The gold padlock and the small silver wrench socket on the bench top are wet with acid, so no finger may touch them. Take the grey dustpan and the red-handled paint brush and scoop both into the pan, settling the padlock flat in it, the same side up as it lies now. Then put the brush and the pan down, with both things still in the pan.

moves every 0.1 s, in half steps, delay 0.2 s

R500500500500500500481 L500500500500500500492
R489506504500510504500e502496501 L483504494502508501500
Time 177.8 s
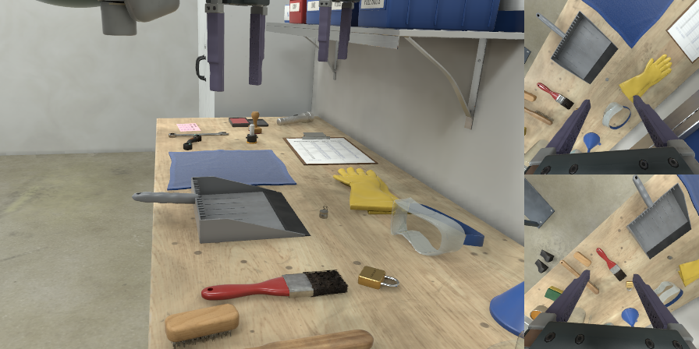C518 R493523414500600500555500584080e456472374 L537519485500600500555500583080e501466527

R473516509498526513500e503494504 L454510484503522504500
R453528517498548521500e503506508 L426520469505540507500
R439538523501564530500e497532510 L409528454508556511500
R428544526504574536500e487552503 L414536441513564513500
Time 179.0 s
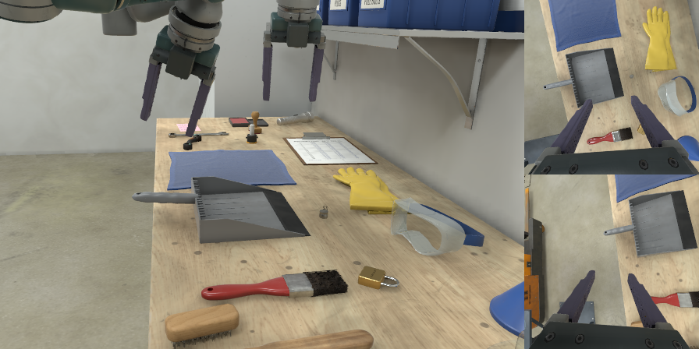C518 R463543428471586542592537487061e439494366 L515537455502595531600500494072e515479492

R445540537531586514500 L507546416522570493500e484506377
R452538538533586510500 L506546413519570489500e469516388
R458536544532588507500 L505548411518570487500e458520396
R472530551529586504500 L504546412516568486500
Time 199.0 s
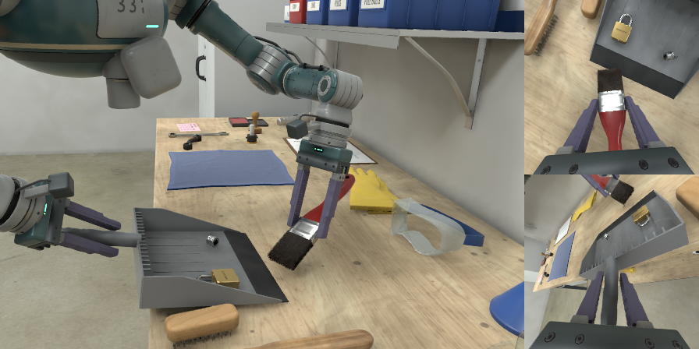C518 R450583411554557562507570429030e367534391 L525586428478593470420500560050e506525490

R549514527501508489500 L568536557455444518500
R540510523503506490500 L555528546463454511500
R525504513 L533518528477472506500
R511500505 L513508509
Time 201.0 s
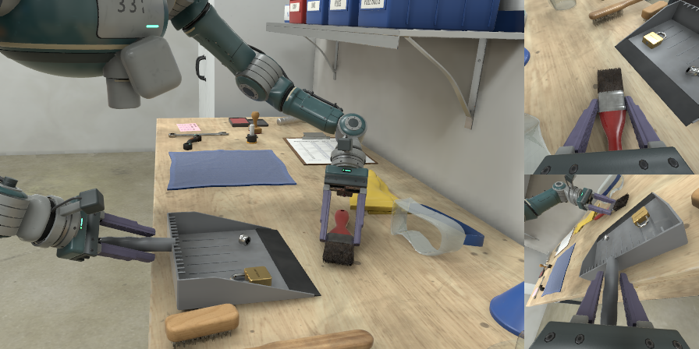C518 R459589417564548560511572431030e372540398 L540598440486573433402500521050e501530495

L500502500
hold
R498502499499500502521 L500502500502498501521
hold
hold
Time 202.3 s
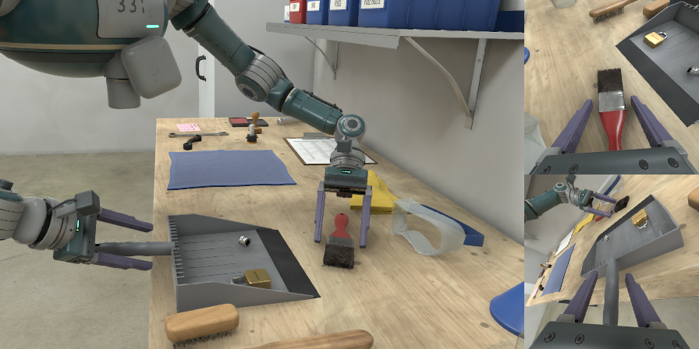C518 R457586415563549560510571430051e369537396 L540595441487573433402500520071e500529500

R457448460 L498422499
R472464472 L498446499
L500472500
hold
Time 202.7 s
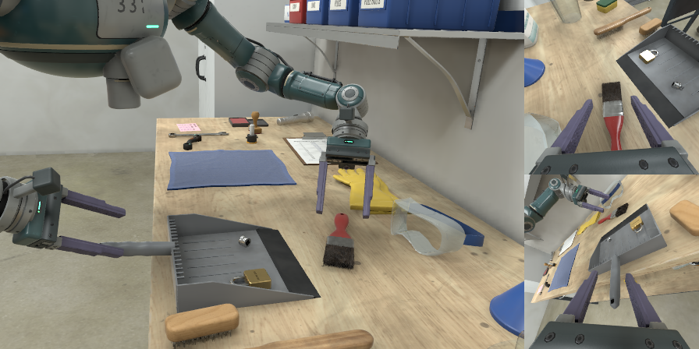C518 R449576407563549559510571430051e362531393 L540579440487574434402500520071e500525508

R500500500
hold
hold
hold
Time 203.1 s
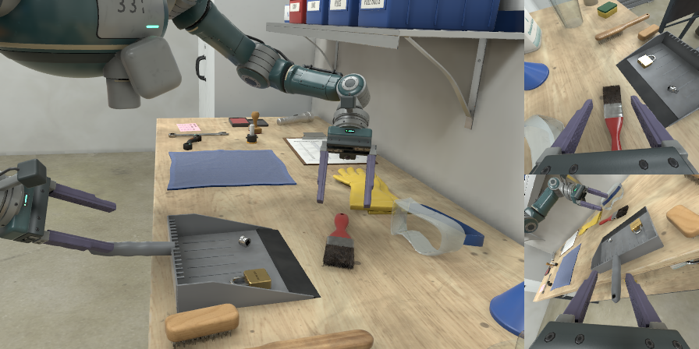C518 R448575406563549560510571430051e361530393 L540577441486573433402500520071e501525508

hold
hold
hold
hold
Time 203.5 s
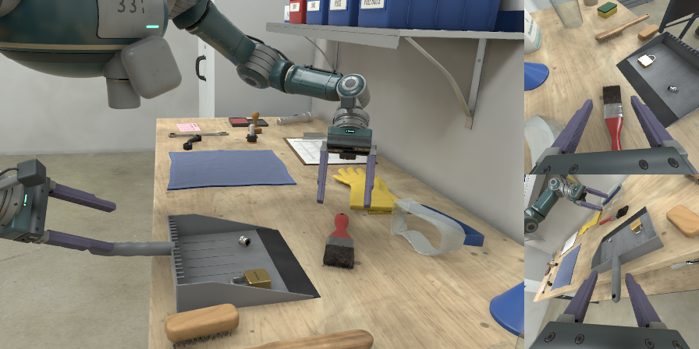C518 R448575406563549560510571430051e361530393 L540577441486573433402500520071e501525508

hold
hold
hold
hold
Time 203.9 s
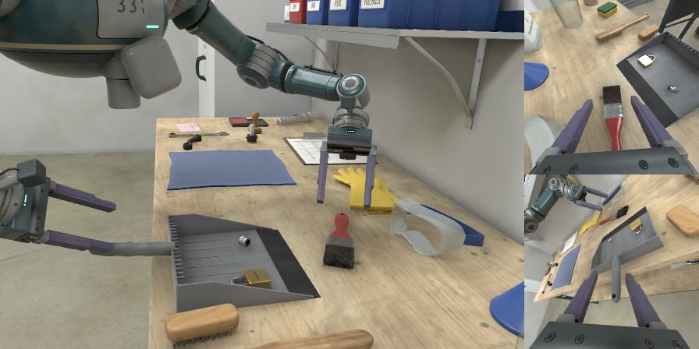C518 R448575406563549560510571430051e361530393 L540577440486573433402500520071e501525508

done
